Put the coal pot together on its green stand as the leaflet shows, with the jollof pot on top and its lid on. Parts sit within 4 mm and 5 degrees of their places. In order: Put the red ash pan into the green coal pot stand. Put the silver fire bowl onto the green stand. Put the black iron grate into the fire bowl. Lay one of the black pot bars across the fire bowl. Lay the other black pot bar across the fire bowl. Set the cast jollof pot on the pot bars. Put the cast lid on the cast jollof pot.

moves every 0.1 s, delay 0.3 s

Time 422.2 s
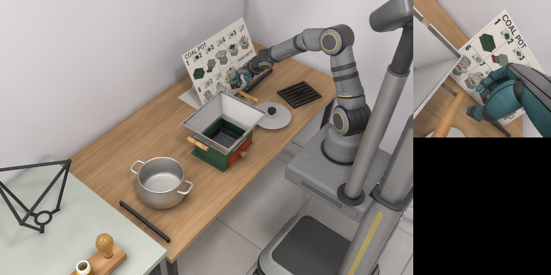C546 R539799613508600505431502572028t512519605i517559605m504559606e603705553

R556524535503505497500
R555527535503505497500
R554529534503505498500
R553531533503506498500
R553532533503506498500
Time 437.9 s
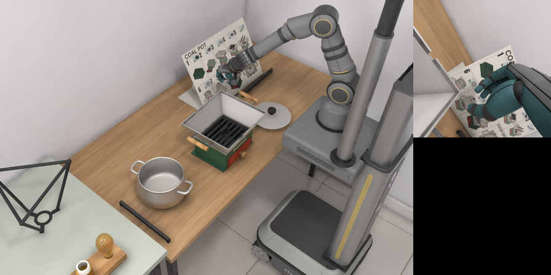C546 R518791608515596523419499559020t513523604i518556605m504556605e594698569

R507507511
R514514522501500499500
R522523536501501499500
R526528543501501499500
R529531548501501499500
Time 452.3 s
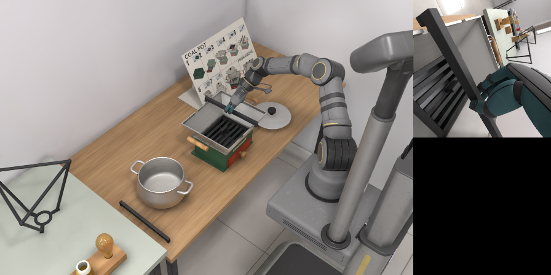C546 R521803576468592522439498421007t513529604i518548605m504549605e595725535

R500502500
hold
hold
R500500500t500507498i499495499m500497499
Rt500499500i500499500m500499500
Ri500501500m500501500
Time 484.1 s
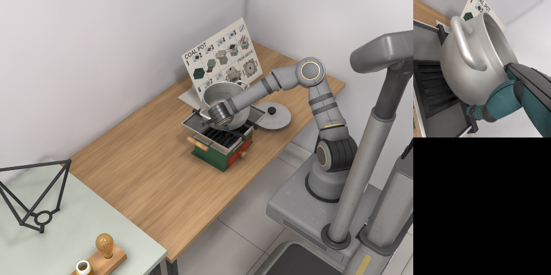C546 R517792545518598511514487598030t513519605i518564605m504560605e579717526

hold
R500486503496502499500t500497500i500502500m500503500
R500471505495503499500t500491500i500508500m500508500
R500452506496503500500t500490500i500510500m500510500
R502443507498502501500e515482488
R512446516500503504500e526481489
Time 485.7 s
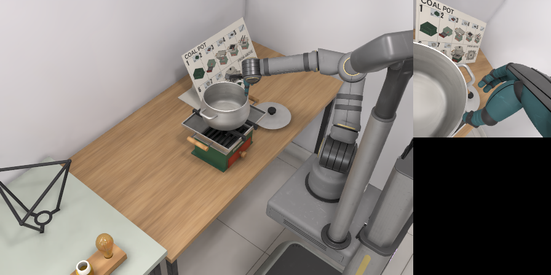C546 R538768572493599508527494596049t513509605i518570606m503570605e611709520

R531554534503505517500e528529508
R530557532503505517500e526534510
R529558531503505516500e526539511
R528558531503505516500e525544511
R528558531502505516500e524549510
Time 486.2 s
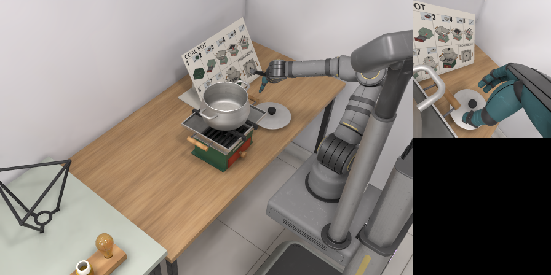C546 R554783590470594514535498594049t513509605i518570606m503570605e627718522

R528559531502505516500e522554508
R528559530503505516500e520558505
R527558529503505515500e517561502
R525554527503505515500e512559500
R522546523502504512500
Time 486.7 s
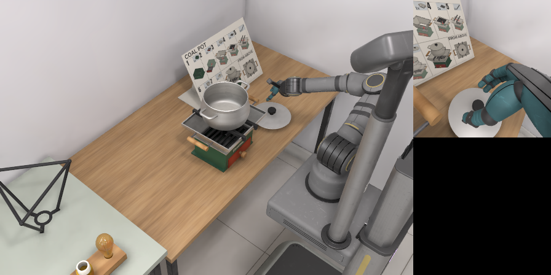C546 R566807603449584519542504591049t513509605i518570606m503570605e637736526

R517535518502503509500
R509522511501502505500
hold
hold
hold
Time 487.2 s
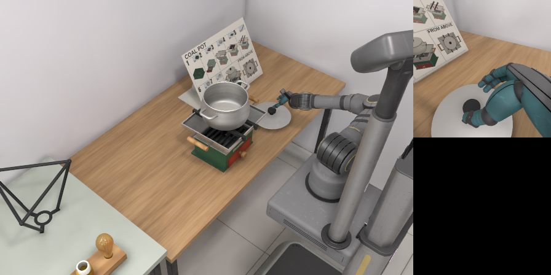C546 R575828614435572525546510588049t513509605i518570606m503570605e642758526

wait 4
R499500500
hold
hold
R496508501
R493516503e495519502
R490523504e492525503
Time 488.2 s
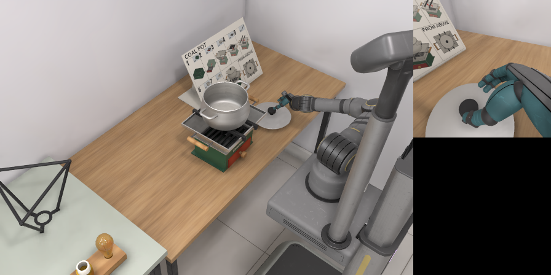C546 R576830616434570526546511588049t513509605i518570606m503570605e642761526

R490524505e490525504
R491522504e489520505
R492520504e490518503
R495513502e493513502
R497507501e496507501
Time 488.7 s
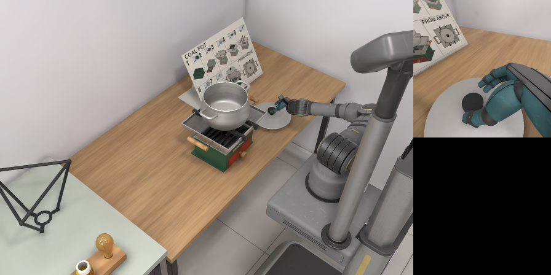C546 R573838617434570526546511588049t513509605i518570606m503570605e640767527

Re499502500
hold
hold
Rt500505500i500496500m500495501
hold
Rt500505500i500496500m499495500
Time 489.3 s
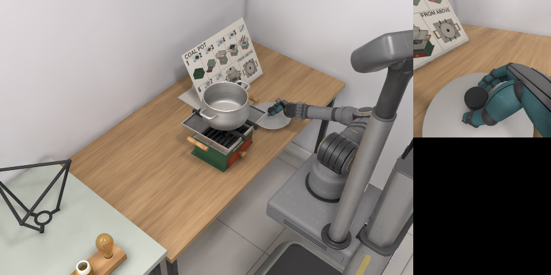C546 R572842618434570527546510588049t513509605i518570606m504570605e637772528

R499501500500500501500t500505500i500495500m499494500
Ri500495500
Rt500505500i500494500m500495500
Rt500499500i500494500m500495500
R499500500i500499500m500495500
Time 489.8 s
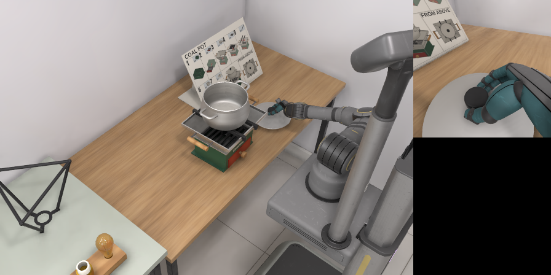C546 R572842618434570527546510588037t513515605i518564606m504564605e637772528

Rm500495500
Rm500495500
Rm500495500
Rm500495500
Rm500495500
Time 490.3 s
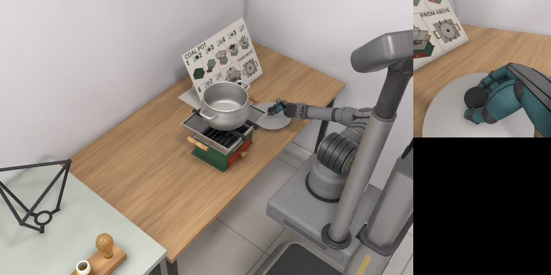C546 R572842618434570527546511588033t513514605i518562606m504556605e637773528

Rt500505499i500496499m500499499
Rt500511498i500493498m500498498
Rt501516497i500490498m500496498
Rt501513498i500492499
hold
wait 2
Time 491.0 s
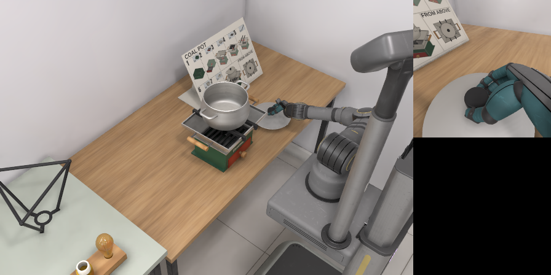C546 R571842618434570527546511588028t513516605i518560605m504552605e637773528

R500490500
R500478500500499500500
R499462500500497500500t501513497i499492498
R499451500500495499500t502515497i499491498
R499442500500492499500t502516496i499489497m500495497
R499437499500490500500t502517496
R498434499500489500500e490425496
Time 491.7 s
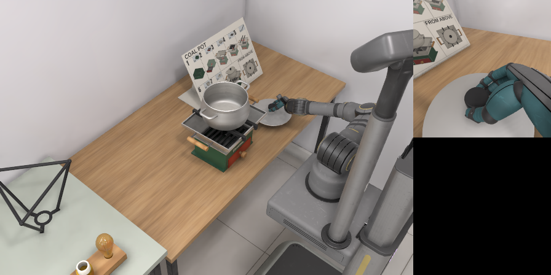C546 R572834618433570526545511589027t512516605i518560606m504552605e638768528

R497434498499488500500m500495498e475417494
R496439498499488500500
R498440500500490500500e428410490
R498436502502491500500
R497430500501490500500
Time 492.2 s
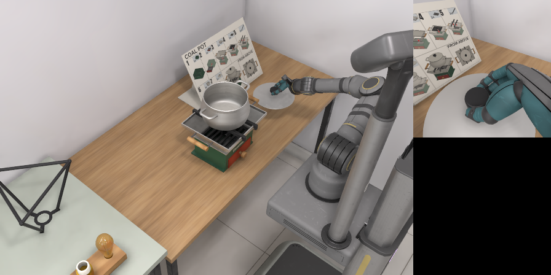C546 R571809617431571515531511594027t512517604i518560605m503552605e636739528

R493431494500488500500
R487434489499486500500
R479441482499485500500
R470450475500484500500
R462462468500484500500
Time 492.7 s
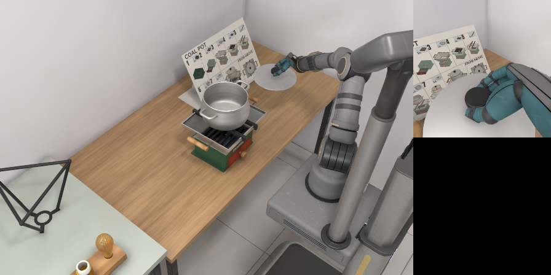C546 R569782615429570504516510598027t512517604i518560605m503552605e611710521

R456474462500485500500
R452485459500486500500
R450493458500487500500
R450498457500488500500
R449499457500488500500
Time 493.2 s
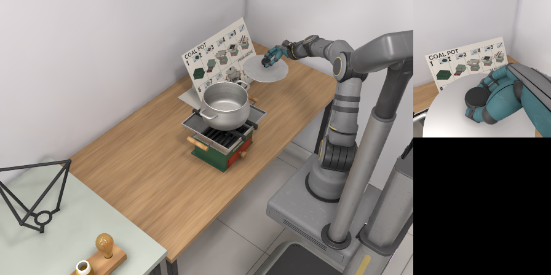C546 R555764603430570489494510599027t512517604i518560605m503552605e604701512

R450499457500488500500
R450499457499488500500
R453499460499489500500
R458499464500490500500
R466499471500492500500
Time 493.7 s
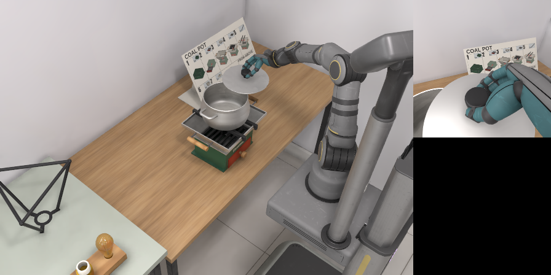C546 R533763584433570477477510597027t512517604i518560605m503552605e599697504

R474499477500493500500
R483499485
hold
R496500498500499500500
R499499500
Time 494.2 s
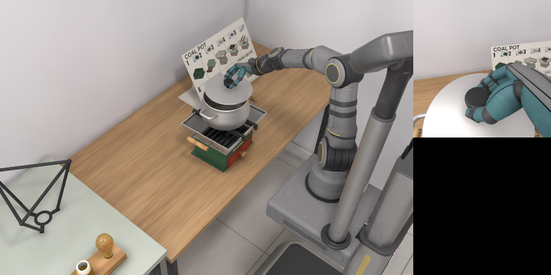C546 R518763570436570468464510593027t512517604i518560605m503552605e595696501

hold
hold
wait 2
R501500501
hold
hold
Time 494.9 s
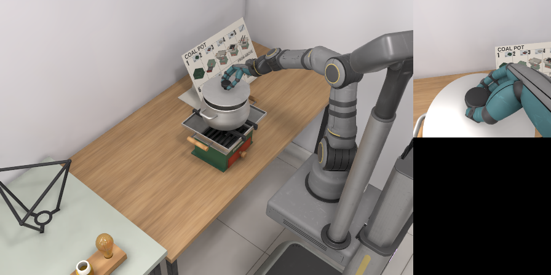C546 R516763569437570467463510592027t512517604i518560605m503552605e595696501

hold
R500504501500500501500
R500509501
R500513501
R500514500500500501500
R500513500
R500511500
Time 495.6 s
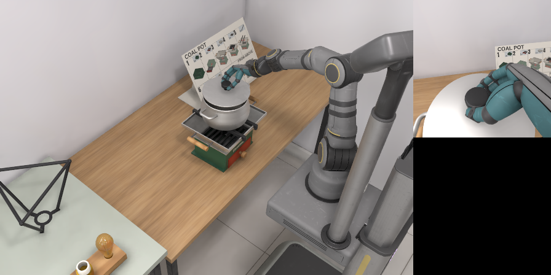C546 R516765569436570467463510592027t512517604i518560605m503552605e595696502

R500507500
hold
hold
hold
R500501500t501508499i500494499m500498500
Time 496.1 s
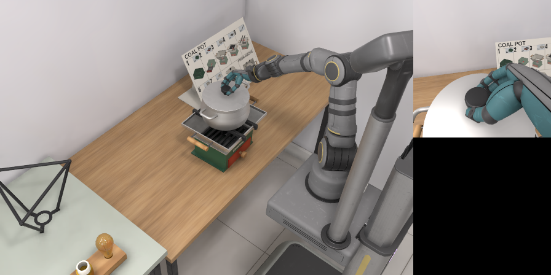C546 R516770569436569467463510592027t512517604i518560605m503552605e596697505

Rt499500500i500499500m500499500
Rt500499500i500501500m500501500
Rt500499500i500501500m500502500
Rt500498500i500502500m500503500
Rt500497500i500503500m500503500
R500500501t500493500i500509500m500511500
Rt500493500m500519500
Rt500496500i500504500m500520500
Rm500517500
Rm500512500
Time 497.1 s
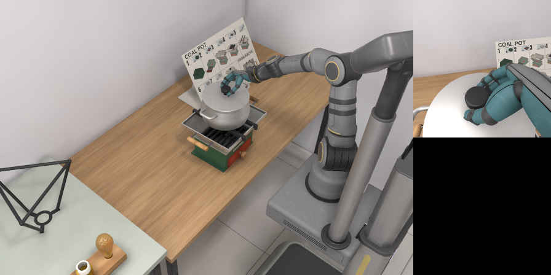C546 R516770569436569467463509592037t512512605i518566606m503556605e596697505

hold
Rm500503500
Rm499499500
Rm499497501
Rm499496501
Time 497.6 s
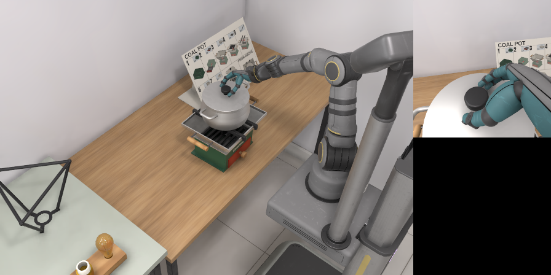C546 R516770569436569467463509592054t512508605i518571606m504579604e596697505

Rm499494501
Rm499493501
R500499500t500495500i500505500m499499500
R504490501t500490500i500511500m499506500
R510480501t500490500m499508500
R519469494
R527466485m500502500
R532469474m500499500
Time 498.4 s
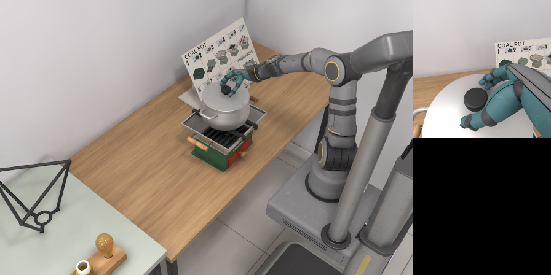C546 R517769569436569467463509592065t512501605i518578606m503579605e596697505

R534475466
R533480463
R531483465
R525486471
R519489478
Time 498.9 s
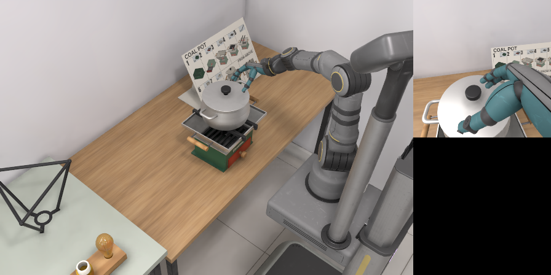C546 R529756561436569468463509593072t512497605i518581606m503582605e596692488

R511494487
hold
hold
hold
hold
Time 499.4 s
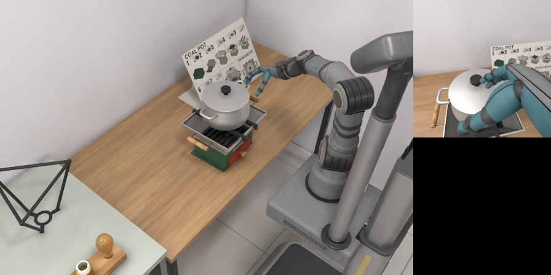C546 R538751550436569468463509593072t512497605i518581606m503582606e593692470

hold
hold
hold
hold
hold
R500499501
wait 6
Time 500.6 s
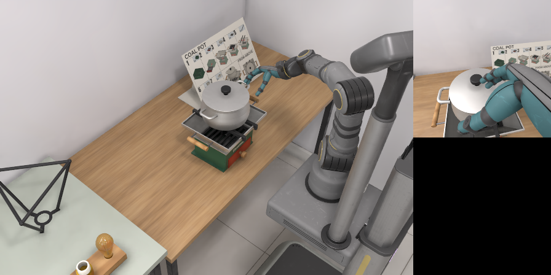C546 R538751550436569467463509592072t512497605i518581606m503582606e593692470

hold
hold
hold
hold
hold
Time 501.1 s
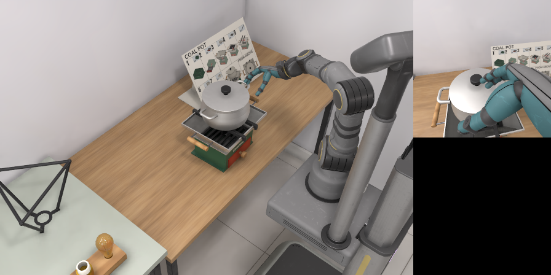C546 R538751550436569467463509592072t512497605i518581606m503582606e593692470

done
